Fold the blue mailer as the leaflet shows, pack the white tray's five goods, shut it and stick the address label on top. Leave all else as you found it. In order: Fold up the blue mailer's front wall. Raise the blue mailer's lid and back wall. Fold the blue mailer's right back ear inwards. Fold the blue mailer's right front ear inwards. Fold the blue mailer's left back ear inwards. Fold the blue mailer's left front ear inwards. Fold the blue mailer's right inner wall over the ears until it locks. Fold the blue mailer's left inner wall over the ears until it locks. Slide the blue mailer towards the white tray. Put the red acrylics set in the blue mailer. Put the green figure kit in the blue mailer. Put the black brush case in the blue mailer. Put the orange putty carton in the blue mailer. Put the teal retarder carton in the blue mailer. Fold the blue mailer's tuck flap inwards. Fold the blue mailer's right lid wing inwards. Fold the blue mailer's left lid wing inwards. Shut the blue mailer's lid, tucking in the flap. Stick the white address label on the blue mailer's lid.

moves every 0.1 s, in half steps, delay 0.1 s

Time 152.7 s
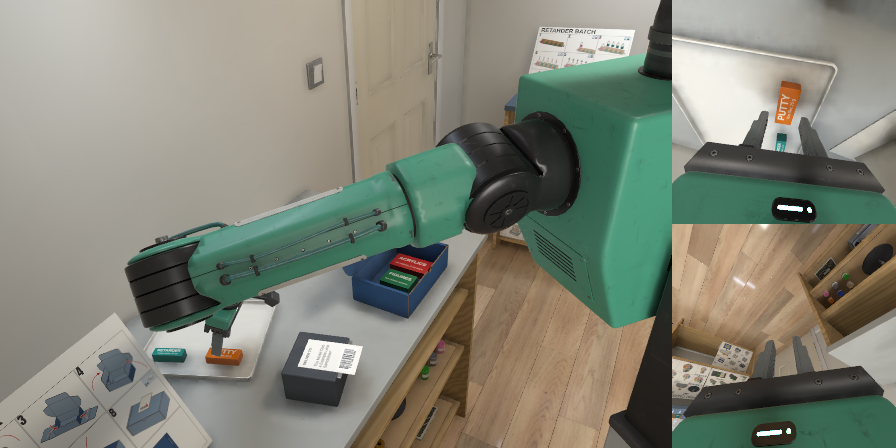C531 R645679527489593536405500470026e740607487 L425695459473596505483500401046e445592378

L498540498
L499546496
L500536498500500500500
L500520498
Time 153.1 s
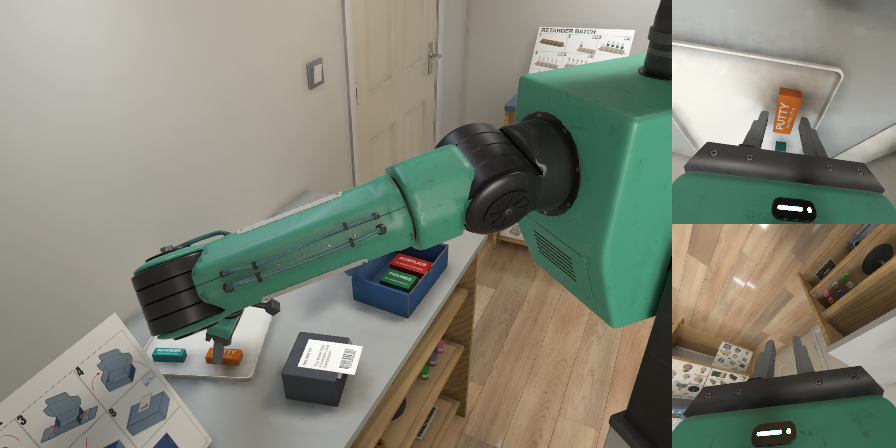C531 R645679527489593536405500470026e740607487 L424703458473596505483500401046e446598379

L502504498
hold
hold
L500498498500500500479
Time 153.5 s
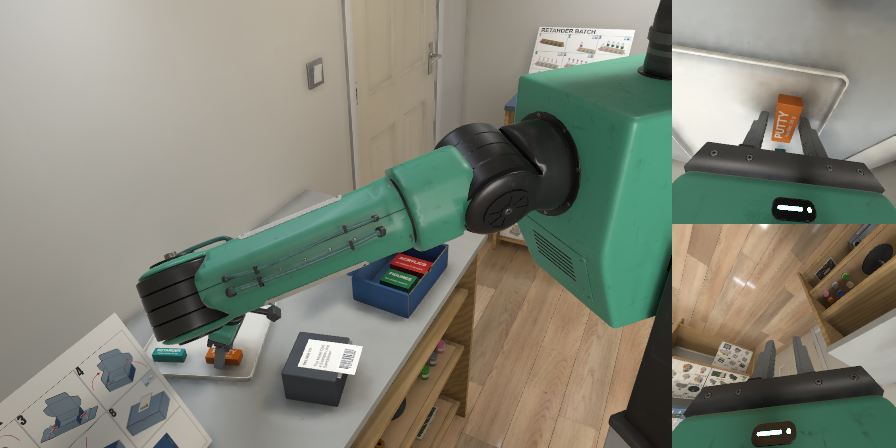C531 R645679527489593536405500470026e740607487 L425704458473596505483500401046e446598379

hold
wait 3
L502498498500500500494
L502494498
L502474498
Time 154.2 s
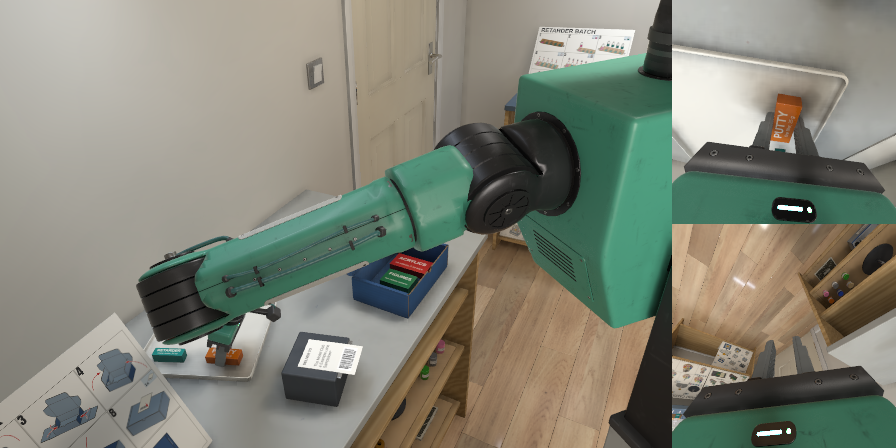C531 R645679527489593536405500470026e740607487 L424704458473596505483500401029e446598379

L500450498
L502440498
L502442500
L502462500
